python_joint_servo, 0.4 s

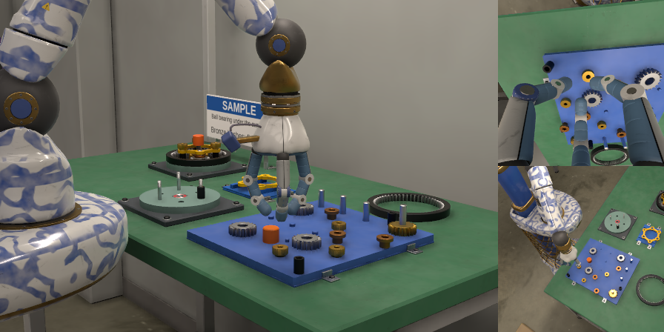R joints 22 20 -19 120 10 42 -100, 364 -236 921, 0 0 -100, 60 80 1, 28, tips 0 -22 146, 19 11 147, -18 11 146. Torso joints 526. Base. Camera -350 -1003 1223, 63 74 -22, 76 -65 0
arm.servo_j([0.376, 0.351, -0.333, 2.090, 0.179, 0.725, -1.750])
arm.gripper.move(0.028)
arm.move_thumb(0.000, -0.022, 0.146)
arm.move_index(0.019, 0.011, 0.147)
arm.move_middle(-0.018, 0.011, 0.146)
torso.move(0.526)
base.move(0.000, 0.000, 0.000)

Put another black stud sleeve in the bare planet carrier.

arm.servo_j([0.529, 0.465, -0.319, 2.022, 0.226, 0.682, -1.916])
arm.move_thumb(0.000, -0.021, 0.146)
